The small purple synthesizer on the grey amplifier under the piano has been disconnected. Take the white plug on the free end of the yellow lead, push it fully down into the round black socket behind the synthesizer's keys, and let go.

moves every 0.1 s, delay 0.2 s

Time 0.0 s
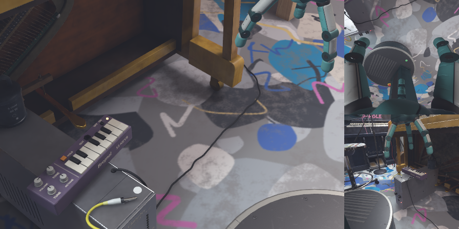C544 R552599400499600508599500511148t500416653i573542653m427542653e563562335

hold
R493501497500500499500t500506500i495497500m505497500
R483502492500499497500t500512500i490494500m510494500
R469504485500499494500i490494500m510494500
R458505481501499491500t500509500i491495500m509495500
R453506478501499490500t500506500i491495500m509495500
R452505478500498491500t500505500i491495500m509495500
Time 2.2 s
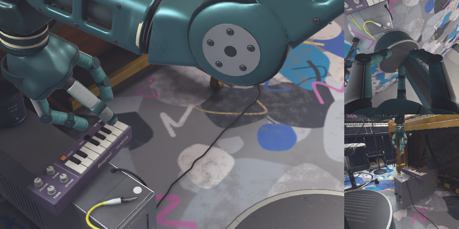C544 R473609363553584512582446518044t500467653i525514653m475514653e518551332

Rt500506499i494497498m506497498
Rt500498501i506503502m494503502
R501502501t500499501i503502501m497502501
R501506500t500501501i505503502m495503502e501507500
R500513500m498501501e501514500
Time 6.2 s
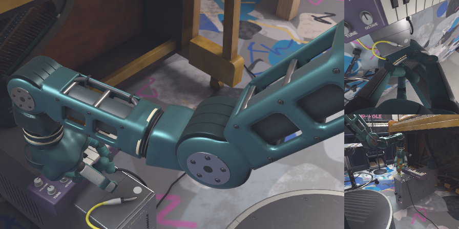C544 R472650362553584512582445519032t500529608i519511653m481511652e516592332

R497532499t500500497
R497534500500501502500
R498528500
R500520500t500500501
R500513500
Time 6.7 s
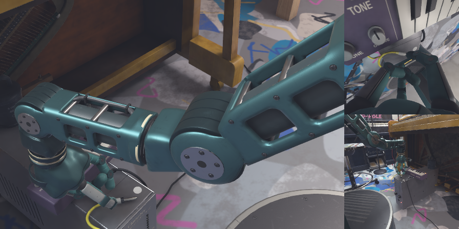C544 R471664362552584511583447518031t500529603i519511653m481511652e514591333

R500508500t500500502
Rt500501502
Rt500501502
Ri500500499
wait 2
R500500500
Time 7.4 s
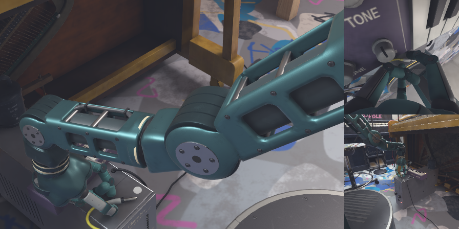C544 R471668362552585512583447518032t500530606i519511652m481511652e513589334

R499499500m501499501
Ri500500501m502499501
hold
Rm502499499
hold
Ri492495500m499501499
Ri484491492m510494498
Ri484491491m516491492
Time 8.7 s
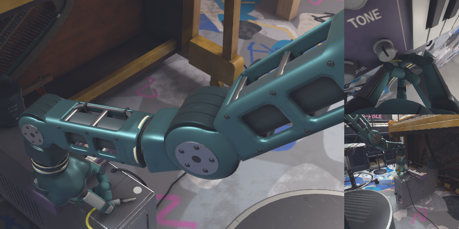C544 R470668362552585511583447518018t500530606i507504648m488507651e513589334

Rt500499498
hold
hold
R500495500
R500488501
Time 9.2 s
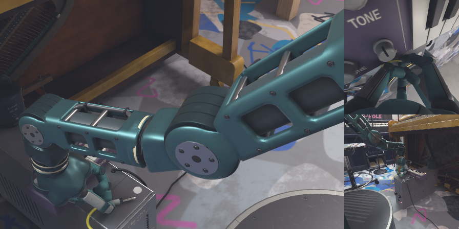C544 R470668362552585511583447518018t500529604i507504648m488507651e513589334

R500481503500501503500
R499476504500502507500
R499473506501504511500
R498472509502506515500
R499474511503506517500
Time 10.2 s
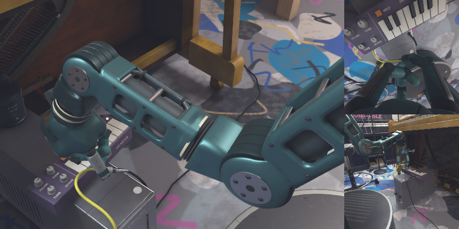C544 R468648369517598511598482504018t500529604i507504648m488507651e530600331

R498490513502506518500
R498491513502506518500
R498492513503506518500
R497493513503506518500
R497494513502506518500
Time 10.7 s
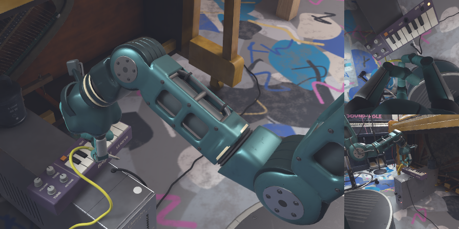C544 R466642376486598515599515493018t500529604i507504648m488507651e541604328

R497495512502506518500
R497496512503506518500
R497497513503506518500
R497498513502506518500
R496500513502506518500
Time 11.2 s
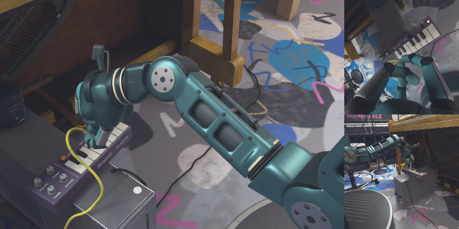C544 R463639383457588522587546484018t500529604i507504648m488507651e550606323

R496500513503506518500
R497501512503505517500
R497502511502505515500
R497502509501505513500
R497503508501504511500
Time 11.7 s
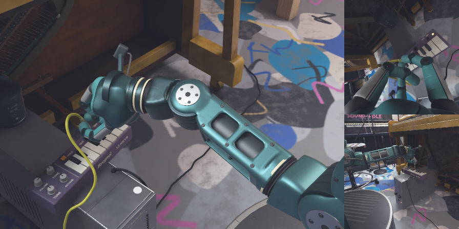C544 R461638390435570531567572479018t500529604i507504648m488507651e555607320

R497503508502503510500
R497503507502503509500
R498502506502503508500
R498502505501502505500
R499502505500501503500
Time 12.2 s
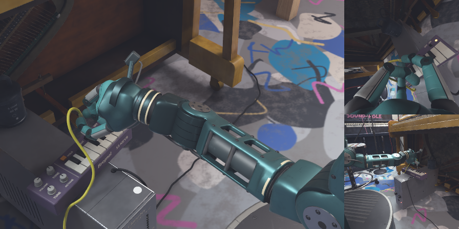C544 R459640394426556537551583476018t500529604i507504648m488507651e554607321

R499502503500500502500
R499502502
hold
hold
hold
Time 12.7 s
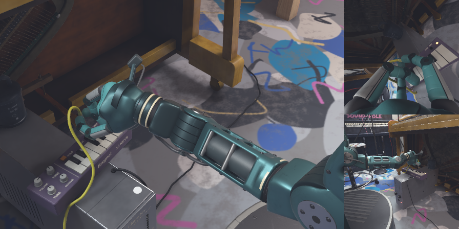C544 R458641396424553538547585476018t500529604i507504648m488507651e553606323

hold
hold
R500501502499501501500
R500502503498502501500
R500505504497502501500
R501508502
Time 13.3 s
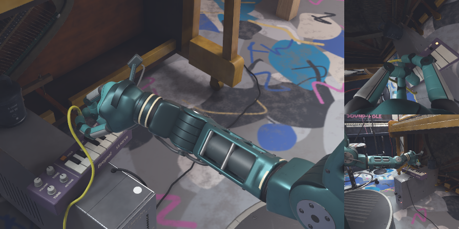C544 R458641396424552538546585475018t500529604i507504648m488507651e552606323

R501508501499501500500
R500506500
R500505500
R500505500
R500505500
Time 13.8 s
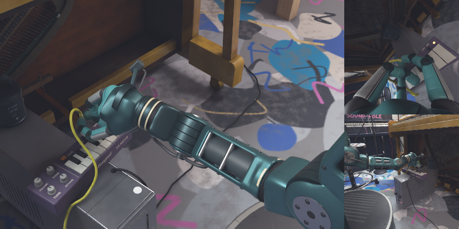C544 R459645397424553538545585472018t500529604i507504648m488507651e551606324

R500503500
R500503500
R500503500
hold
hold
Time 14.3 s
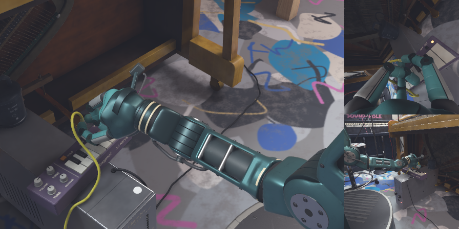C544 R459647397424553538545585472018t500529604i507504648m488507651e551606325

hold
R501503501
R502505502
R502506502
R502506501
R501506500
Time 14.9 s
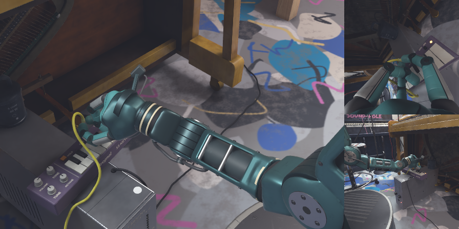C544 R459648398424553538545585472018t500529604i507504648m488507651e550606325

R500506500
R500506500
R501507500
R501508500
R500508500
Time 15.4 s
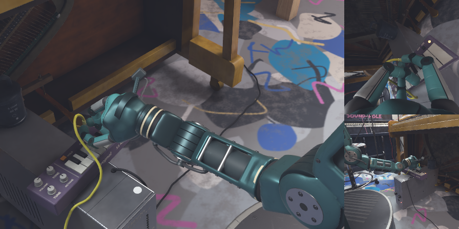C544 R459650398424552538545585472018t500529604i508504648m488507651e550605326

R500507500
hold
hold
hold
R500505500
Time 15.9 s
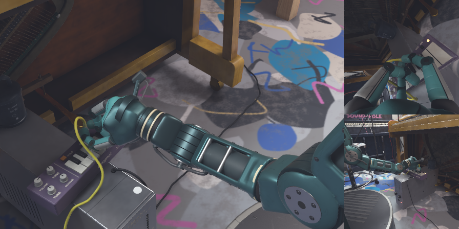C544 R459652398424552538545585472018t500529604i508504648m488507651e549605327

R500506500
R500507500
R501508500
R501507500
hold
hold
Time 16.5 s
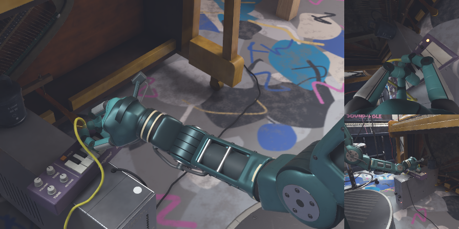C544 R459652398423552538544586473018t500529604i507504648m488507651e549605327

hold
R501505500
R501502500
R501500500
R500498500
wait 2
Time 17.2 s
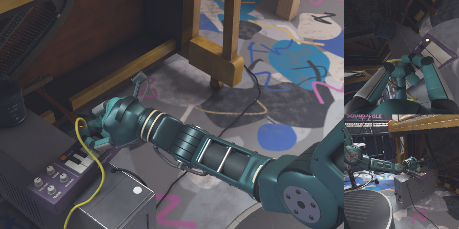C544 R459652398424553538545585472018t500529604i507504648m488507651e549605327

hold
hold
Rt500501502i509505500m497502500
Ri508504499m495503500
Rm494504500
Rt500500498i508505501
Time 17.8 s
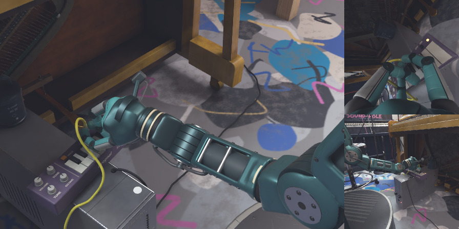C544 R459652398424553538545585472019t500529605i509505647m488507651e549605327

Rt500499498i502501504m500500501
Ri498499503m503498501
Ri495497502
Ri497499502
hold
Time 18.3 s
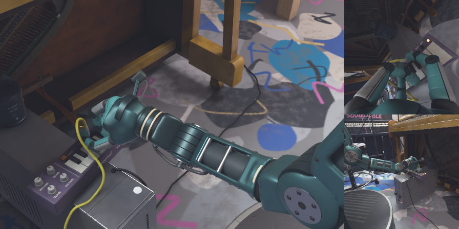C544 R459652398424553538545585472027t500529604i516509650m484509652e549605327

Rt500501501i500500502
Rt500501502i500500501
hold
R501499500
R505497498
R510494495
R518488491
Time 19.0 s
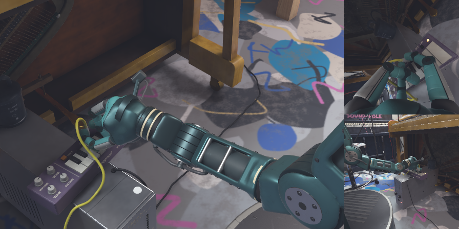C544 R459651398424553538545585472025t500530606i514508652m486508652e549605326

R524482488
R528478486
R526477486
R521481490
R514486493
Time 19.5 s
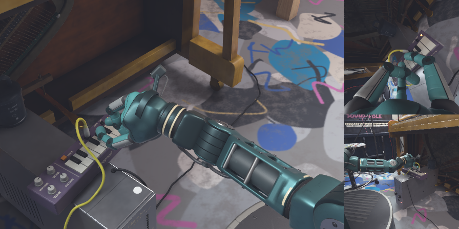C544 R471643392424553538545585472025t500530606i514508652m486508652e559607316

R508492496
R504496498
hold
hold
hold
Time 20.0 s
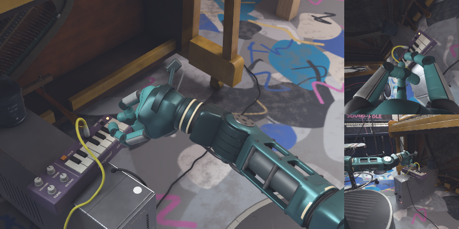C544 R476638389424553538545585472025t500530606i514508652m486508652e564607309

hold
hold
hold
hold
hold
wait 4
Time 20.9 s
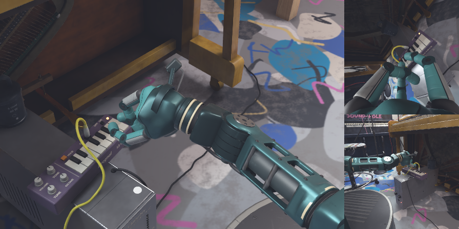C544 R476638389424553538545585472025t500530606i514508652m486508652e564607309

hold
hold
hold
hold
hold
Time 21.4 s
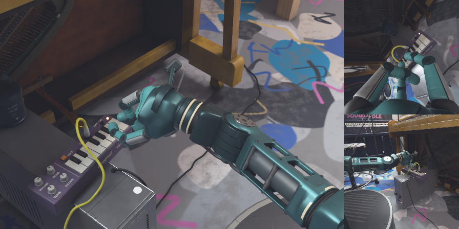C544 R476638389424553538545585472025t500530606i514508652m486508652e564607309

done
